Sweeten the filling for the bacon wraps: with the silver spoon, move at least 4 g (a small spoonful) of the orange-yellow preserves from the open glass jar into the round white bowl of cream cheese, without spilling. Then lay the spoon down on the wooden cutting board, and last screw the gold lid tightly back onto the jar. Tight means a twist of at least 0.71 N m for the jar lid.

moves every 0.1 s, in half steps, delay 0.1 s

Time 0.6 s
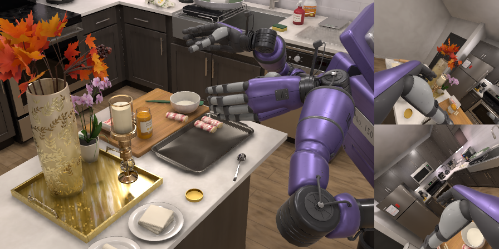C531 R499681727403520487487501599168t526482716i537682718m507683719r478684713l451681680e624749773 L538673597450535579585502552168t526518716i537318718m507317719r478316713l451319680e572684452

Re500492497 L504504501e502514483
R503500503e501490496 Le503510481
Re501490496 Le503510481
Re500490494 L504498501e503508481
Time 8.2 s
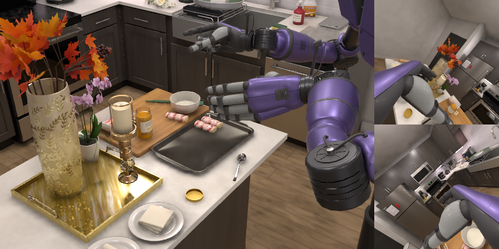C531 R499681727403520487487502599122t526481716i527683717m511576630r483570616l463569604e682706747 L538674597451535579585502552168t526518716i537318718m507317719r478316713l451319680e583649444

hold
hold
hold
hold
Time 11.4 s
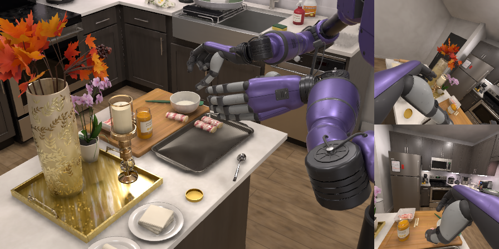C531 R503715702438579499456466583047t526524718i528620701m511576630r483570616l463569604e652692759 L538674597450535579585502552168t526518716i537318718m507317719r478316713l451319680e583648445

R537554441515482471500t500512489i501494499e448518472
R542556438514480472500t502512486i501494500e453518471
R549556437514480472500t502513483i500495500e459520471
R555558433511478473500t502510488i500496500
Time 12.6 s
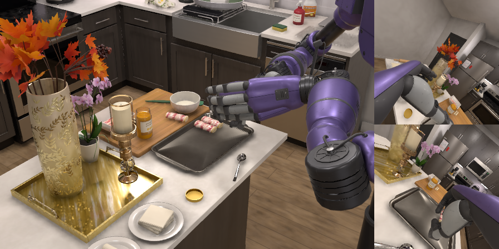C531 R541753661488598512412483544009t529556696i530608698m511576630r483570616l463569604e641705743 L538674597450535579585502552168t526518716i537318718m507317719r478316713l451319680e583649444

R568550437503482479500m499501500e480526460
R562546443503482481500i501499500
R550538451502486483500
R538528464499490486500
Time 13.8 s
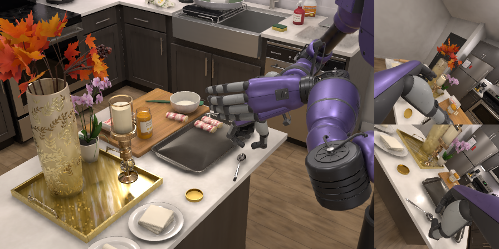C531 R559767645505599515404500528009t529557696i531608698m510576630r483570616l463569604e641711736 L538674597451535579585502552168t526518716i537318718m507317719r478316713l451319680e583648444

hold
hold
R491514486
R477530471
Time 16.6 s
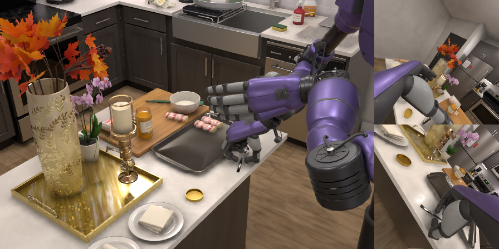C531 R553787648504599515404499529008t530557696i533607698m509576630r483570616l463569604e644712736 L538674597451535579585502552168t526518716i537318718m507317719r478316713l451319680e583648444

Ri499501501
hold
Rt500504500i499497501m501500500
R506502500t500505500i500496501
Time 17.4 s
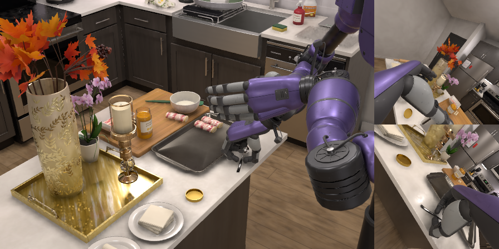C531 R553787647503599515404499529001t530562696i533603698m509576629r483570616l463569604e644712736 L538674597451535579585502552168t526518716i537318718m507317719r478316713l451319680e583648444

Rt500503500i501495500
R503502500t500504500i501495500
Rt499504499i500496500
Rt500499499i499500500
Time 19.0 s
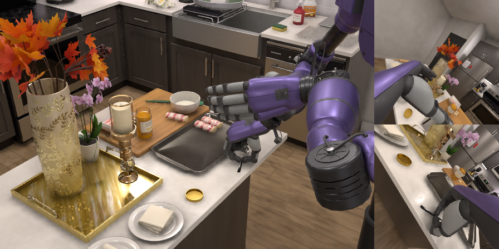C531 R553787647504599515404499529000t529567695i532595697m512577614r483572602l462572593e643712736 L538674597451535579585502552168t526518716i537318718m507317719r478316713l451319680e583648444

R503462500m500500506r500500505l501498504
R499448501499500499500t500502500i500498500r500499503l501499503
R479438508494500500500t500502499i500497499m500500502e462484506
R454430518489498501500t501503499i501496499l501500500
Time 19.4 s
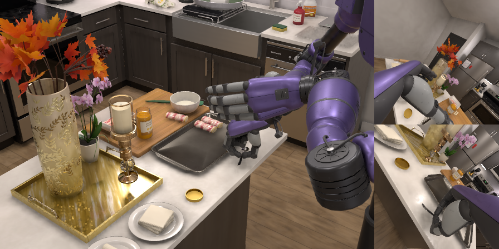C531 R552778647503599514404499529000t529569695i532594697m512577620r483572607l463570597e641710738 L538673597451535579585502552168t526518716i537318718m507317719r478316713l451319680e583649444

R433430523485496502500t501504499i501496499r500501499
R424432528482496502500i501496499m500500499l500500499
R421432528479498505500t500504499i500495498r500501498l500500499
R419430527478498507500t500505498i500494497l500500499e468456533
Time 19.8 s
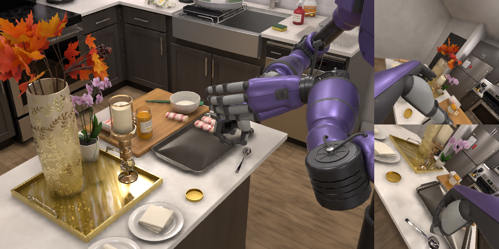C531 R538764652502600503404501526000t530570695i532593697m511576620r483572607l462570597e637700747 L538674597451535579585502552168t526518716i537318718m507317719r478316713l451319680e583649444

R421430528479498508500t501506498i501494497m500501499r499500498l501500498
R419432530479498508500t501507498i501493497m500501498l501501498
R442450523485498508500t500502499i500497499m500500495r500501495l501501496
R475476513492500506500t500499500i500500501m499500495l501501496
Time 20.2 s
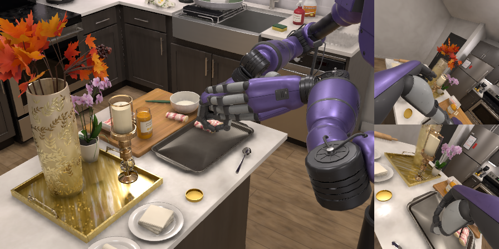C531 R520751657500599488403502524000t530571695i532592697m512577618r482572605l462571595e633691755 L538674597451535579585502552168t526518716i537318718m507317719r478316713l451319680e583649444

Rm499500498r500501498l500501498
Rm499500502r500500502l500500502
R511502497501500499500t500499500i500501499m500500503 L504498498
R525514490506502497500t500495501i499506500m500501505r500499506l500499503
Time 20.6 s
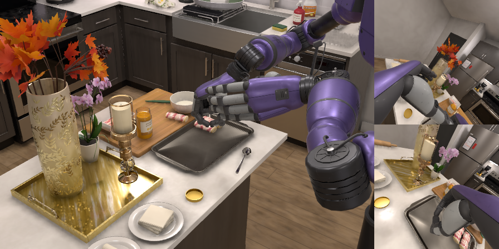C531 R519749657498599486403501524000t529569695i532593698m511577615r483573602l462572593e634690756 L538673597451535579585502552168t526518716i537318718m507317719r478316713l451319680e583649444

R543530482511506497500t500489501i499512500m500501508r500498508l499501505
R562546476515508498500t500488500i498513500m500500506r500499507l501497509 L504498501
R571552472518508498500t500492500i499509500m500500504r500501506l501498507
R574556472518508495500m500500504r500500504l502498505
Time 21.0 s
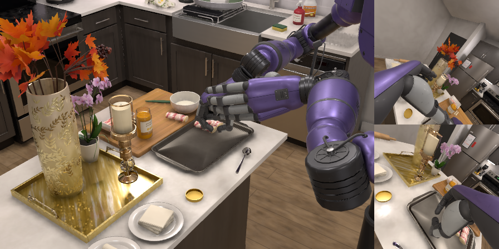C531 R527755654500600492404502527005t529560696i531605698m511577623r483571611l461571599e635696751 L538674596451535579585502552168t526518716i537318718m507317719r478316713l451319680e583649444

R575556471519508493500e485554433
R572556471519508493500m500500504r499499502
R569556471518508492500m500500503
R568560472518506492500m500500503r500499501
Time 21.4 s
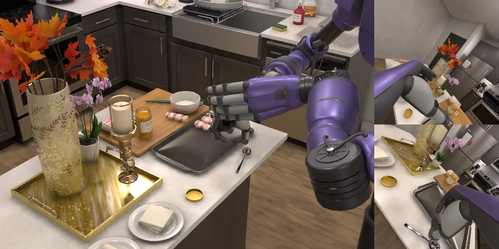C531 R542767649501600505406500534011t529556696i530609698m511577627r483571615l463569604e637706741 L538673596451535579585502552168t526518716i537318718m507317719r478316713l451319680e583648444

R554560479514504494500m500499502
R533560490508502494500
R514554496e492514476
R506544500500500497500e488508486
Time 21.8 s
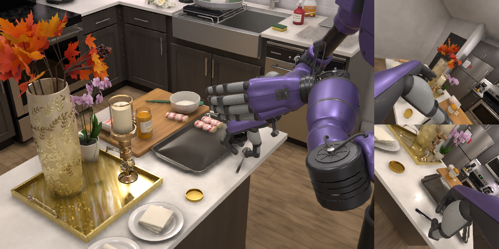C531 R553781645505599515408499538010t529556696i530609698m511576630r483570616l463569604e640715731 L538673596451535579585502552168t526518716i537318718m507317719r478316713l451319680e583648444

R503530500e489506488
R503518500
R504510501
R503504500
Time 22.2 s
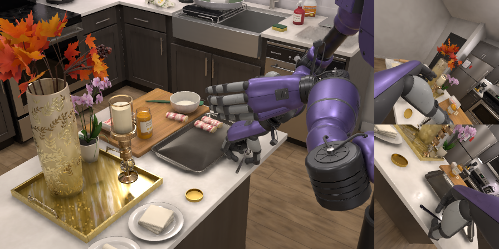C531 R553787645506599515408500538010t529556696i530609698m511576630r483570616l463569604e641715730 L538673596451535579585502552168t526518716i537318718m507317719r478316713l451319680e583649444

R503502500
hold
Ri499500501
Rt500505500i500497501
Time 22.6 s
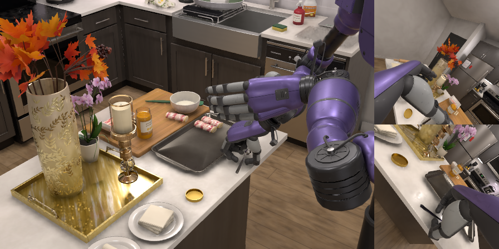C531 R553787645506599514408500538010t529556696i531608697m511576630r483570616l463569604e641715730 L538673596451535579585502552168t526518716i537318718m507317719r478316713l451319680e583649444

R504498501
Ri500496500
Rt500502500i500496500
R503500500t500502500i500496500
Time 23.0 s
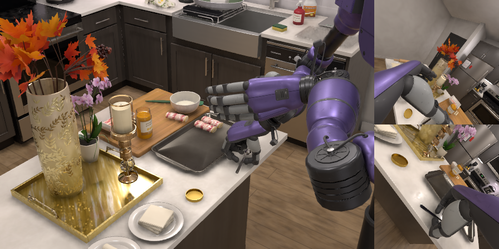C531 R553787645506599514408500538004t529561696i530606698m511576630r483570616l463569604e641715731 L538673596451535579585502552168t526518716i537318718m507317719r478316713l451319680e583649444

Rt500502500i501496500
Rt500503500i501496500
Rt500503500i501496500m499501500
Rt500503500i500496500
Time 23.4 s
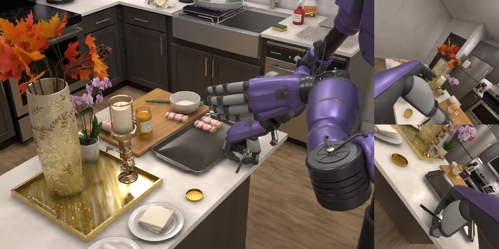C531 R553787645506599514408500538000t529564696i531601698m511576630r483570616l463569604e641715731 L538673596451535579585502552168t526518716i537318718m507317719r478316713l451319680e583649444

Rt500503500i500496500
Rt500503500i501496500m500500501
Rt500504500i501496500
Rt500504500i501496500
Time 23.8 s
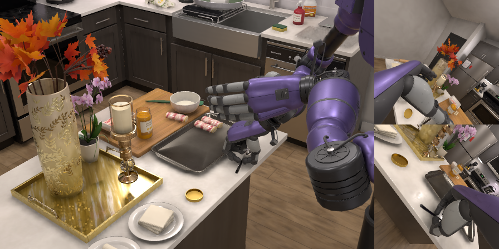C531 R553787645506599514408500538000t530567696i532598698m511576630r483570616l463569604e641715731 L538673596451535579585502552168t526518716i537318718m507317719r478316713l451319680e583649444

R503500500t500500499i500499499
Rt500502498i500497498m500500495r500501496l500500496
Rm500499494r500500495l501501495
Rt500503499i499496499m500499494r500500495
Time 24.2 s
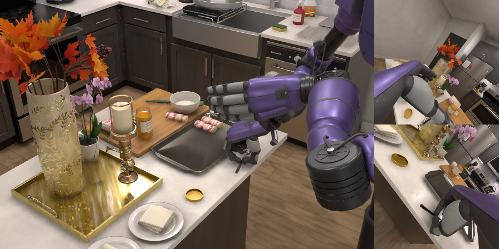C531 R553787645506599514408500538000t529567696i532597698m511576629r483570615l463569603e641715730 L538673596451535579585502552168t526518716i537318718m507317719r478316713l451319680e583649444

Rm500500494r500500495l501501496
Ri500497499m500500494r500501495l501501496
Rr500501495l500501496
Rm500501499r499502498l500500499
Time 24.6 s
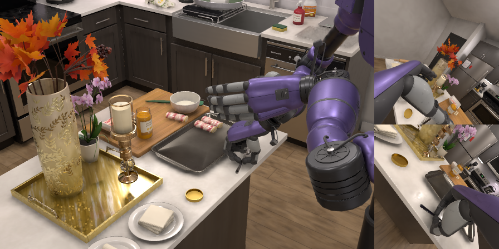C531 R553787645506599514408500538000t529568695i531596698m511576619r483571607l463570596e641715730 L538673596451535579585502552168t526518716i537318718m507317719r478316713l451319680e583649444

Rm500501502r499501501l500499501
R503498500m500501503r499500503l501499502
R503494500t501503499m500500503l501499502
R501492501
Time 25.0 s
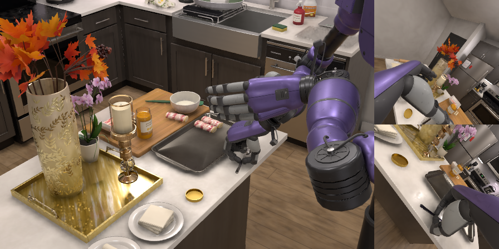C531 R553787645506599514408500538000t529568695i532596698m511576620r482571608l463570597e641715730 L538673596451535579585502552168t526518716i537318718m507317719r478316713l451319680e583649444

R501492501i500497498m500500502r500500501l501500501
R501494501i500497499
R503492500t500502499
R503490500
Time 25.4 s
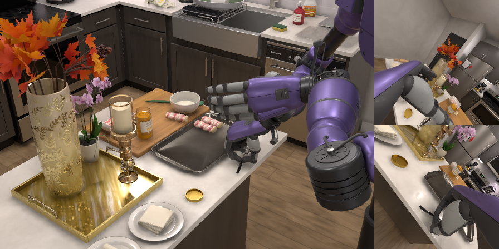C531 R553785645506599514408500538000t530570695i532595697m511576622r483571609l463569598e641715731 L538673596451535579585502552168t526518716i537318718m507317719r478316713l451319680e583649444

R503488500
R501486501
R501484501
R503482500
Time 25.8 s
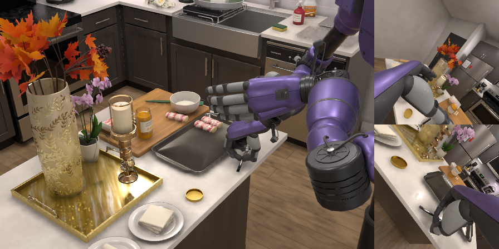C531 R553783645506599514407500538000t530570695i532595697m511576622r483571609l463569598e641715731 L538673596451535579585502552168t526518716i537318718m507317719r478316713l451319680e583649444

R503482500
R503480500
R503484500
hold
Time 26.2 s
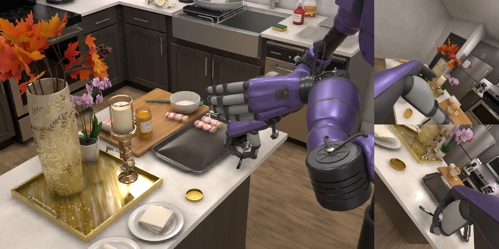C531 R553779645506599514407500538000t530570695i532595697m511576622r483571609l463569598e640714731 L538673596451535579585502552168t526518716i537318718m507317719r478316713l451319680e583649444

hold
hold
hold
R501480501e475498491
R494460503499500501500e469492496
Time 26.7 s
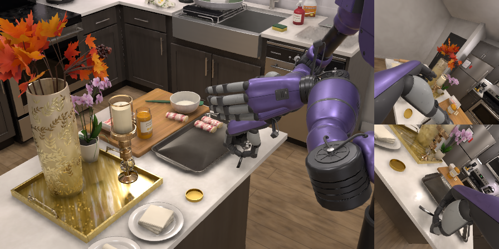C531 R553779645506599514408500538000t530570695i532595697m511576622r483571609l463569598e639714731 L538673596451535579585502552168t526518716i537318718m507317719r478316713l451319680e583649444

R472448510493498502500
R447446520487496502500
R429440528483496504500
R422438530479496505500
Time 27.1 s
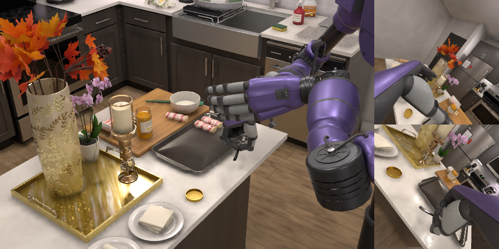C531 R545768647504600508407501536000t530570695i532595697m511576622r483571609l463569598e636709737 L538673596451535579585502552168t526518716i537318718m507317719r478316713l451319680e583649444

R421436531481496507500e471456541
R421434531481496509500
R419432530479496511500
R421436531478496510500
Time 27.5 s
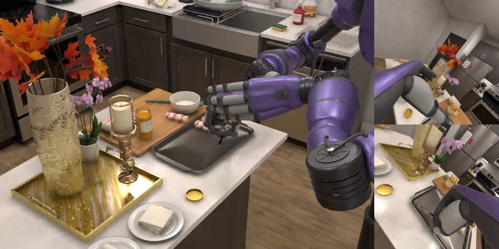C531 R528755653501600494405503532000t530570695i532594697m511576622r483571609l463569598e633698747 L538673596451535579585502552168t526518716i537318718m507317719r478316713l451319680e583648444

R418438534478496510500
R417440533479496511500
R415444534479496511500t500501500e477472517
R414446533478496512500e477476511
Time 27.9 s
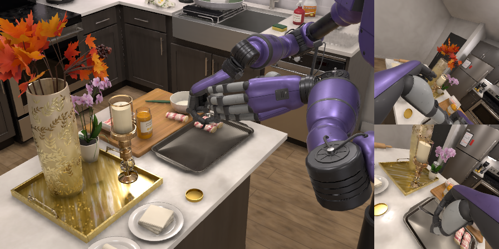C531 R512744657499598481404504528000t530570695i532594697m511576622r483571609l463569598e631692753 L538673596451535579585502552168t526518716i537318718m507317719r478316713l451319680e583649444

R411450536478498512500i501497499e479486503
R411452536477498511500t500502499e477492496
R410456537475498513500e474496490
R407460537477498514500i500498499
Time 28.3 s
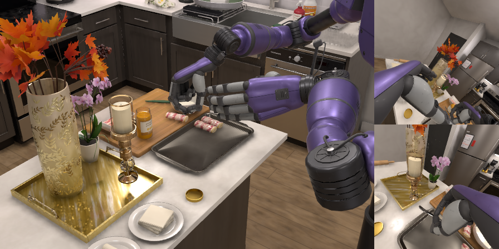C531 R490733664496593463403505522000t530570695i532594697m511576622r483571609l463569598e627684758 L538673596450535579585502552168t526518716i537318718m507317719r478316713l451319680e583648444

R407466537477500514500
R407468537477500514500
R407470537477500514500
R406472536477500514500
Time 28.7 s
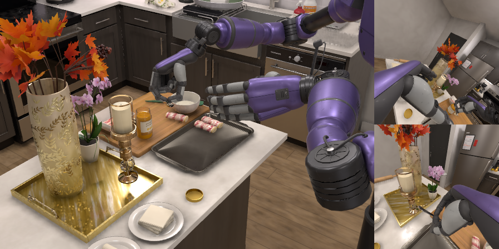C531 R470726670494585447401503516000t530570695i532594697m511576622r483571609l463569598e620682755 L538673596450535579585502552168t526518716i537318718m507317719r478316713l451319680e583649444

R408474536478502512500
R417478533479504511500
R433482526485504511500
R453486519489504509500
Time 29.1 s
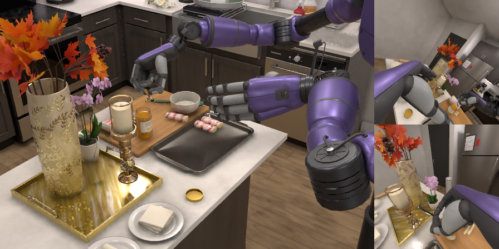C531 R450720676493574433401501512000t530570695i532594697m511576622r483571609l463569598e610684748 L538673596450536579585502552168t526518716i537318718m507317719r478316713l451319680e583649444

R477490511
R493496505500508506500
hold
hold
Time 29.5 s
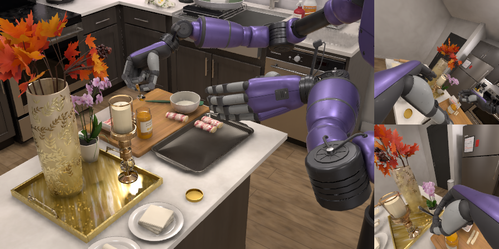C531 R445718677490572431401498513000t530570695i532594697m511576622r483571609l463569598e609685746 L538673596451535579585502552168t526518716i537318718m507317719r478316713l451319680e583649444

R504506504497510506500
R508516510495514509500
R512538514489514509500
R509554517486512509500
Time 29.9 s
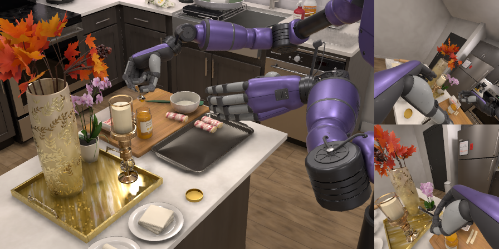C531 R445720678483570431402495519000t530570695i532594697m511576622r483571609l463569598e613687747 L538674596451535579585502552168t526518716i537318718m507317719r478316713l451319680e583648444

R506564514489506503500
R503560508493502502500
R502548504
R504544504
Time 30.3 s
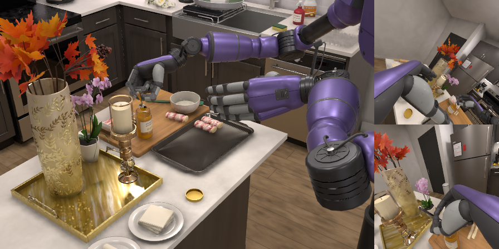C531 R445733681477564427403492524000t530570695i532594697m511576622r483571609l463569598e619695743 L538673596450536579585502552168t526518716i537318718m507317719r478316713l451319680e583649444

R506536505501502499500
R505532507504502498500
R503528506
R503524506
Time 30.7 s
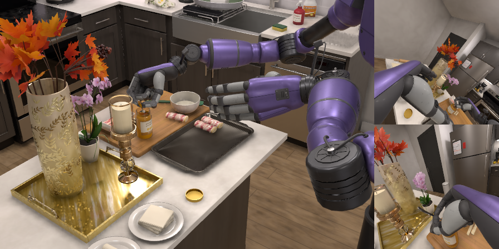C531 R446740681477564427403492524000t530570695i532594697m511576622r483571609l463569598e619697742 L538673596451535579585502552168t526518716i537318718m507317719r478316713l451319680e583649444

R504514504
hold
hold
hold
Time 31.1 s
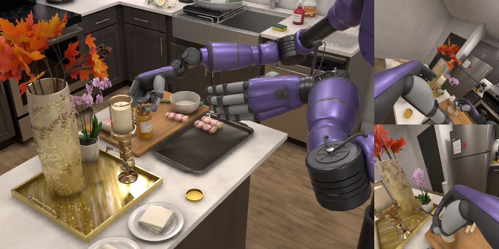C531 R446744682477565427403492524000t530570695i532594697m511576622r483571609l463569598e620698741 L538673596451535579585502552168t526518716i537318718m507317719r478316713l451319680e583649444

hold
hold
hold
R504494501
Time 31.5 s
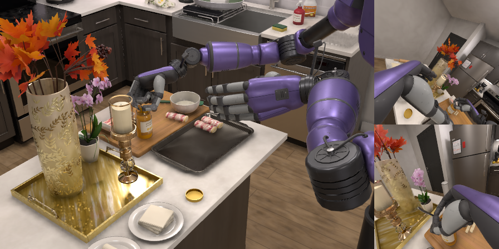C531 R445744682477565428403492524000t530570695i532594697m511576622r483571609l463569598e620698741 L538673596451535579585502552168t526518716i537318718m507317719r478316713l451319680e583649444

hold
Rm500500499
Rr500500499
hold
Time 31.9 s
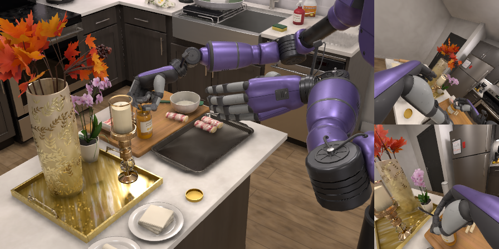C531 R446744682477565428403492524000t530570695i532594697m511576622r483571609l463569598e620698741 L538673596451535579585502552168t526518716i537318718m507317719r478316713l451319680e583649444

Rl500500499
hold
hold
R503494497508500500500
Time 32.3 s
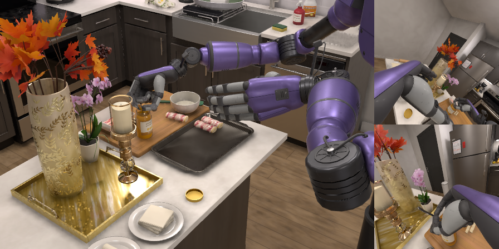C531 R446744682477565428403492524000t530570695i532594697m511576622r483571608l462569598e620698741 L538673596451535579585502552168t526518716i537318718m507317719r478316713l451319680e583649444

R504492493514500499500r500501500
R502488489517500499500
R504490490518500500500e461486489
R502488489518500500500
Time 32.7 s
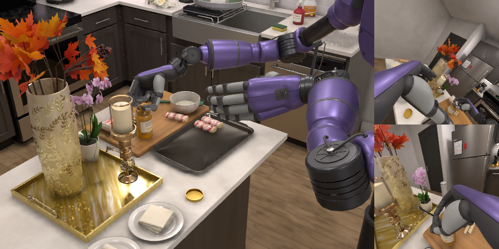C531 R446743680477572434403491523000t530570695i532594697m511576622r483572608l462569598e618695743 L538673596451535579585502552168t526518716i537318718m507317719r478316713l451319680e583649444

R504488487520498499500l501500500
R505486483520498499500m500500501r500500501l501500501
R503482479521498500500
R503482476527498500500
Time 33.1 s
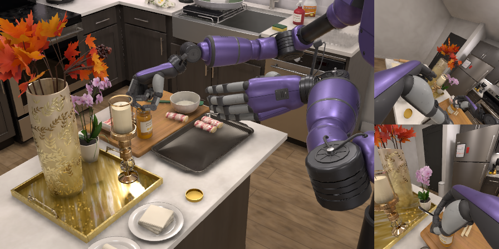C531 R445742679478580444403488522000t530570695i532594697m512576622r483572608l463569598e616693744 L538673597451535579585502552168t526518716i537318718m507317719r478316713l451319680e583649444

R503482476530500500500
R503484476533500500500
R503488476534498498500
R503492479537496498500
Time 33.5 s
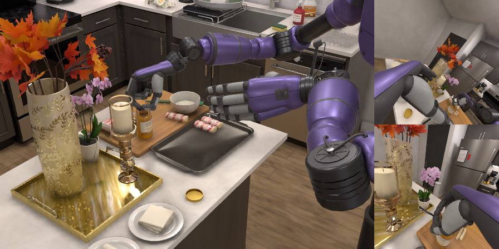C531 R445739675478591466403483519000t530570695i532594697m512576622r483572609l463569599e610693740 L538673596450535579585502552168t526518716i537318718m507317719r478316713l451319680e583649444

R502498483537498498500
R502500483537498498500
R503498484537498498500
R504492487537498498500
